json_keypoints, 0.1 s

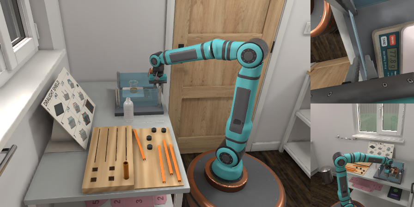R 573 -155 859, 0 0 -100, 90 43 0, 16. Base. Camera 154 1159 1572, 27 -82 -50, -95 -33 2
{"arm": {"points": [573.4, -155.2, 978.5, 557.1, -162.7, 858.5, 589.3, -147.2, 858.5]}, "base": [0.0, 0.0, 0.000]}

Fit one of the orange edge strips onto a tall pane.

{"arm": {"points": [573.4, -155.2, 978.7, 557.1, -162.7, 858.7, 589.3, -147.2, 858.7]}, "base": [-0.2, 0.1, 0.000]}
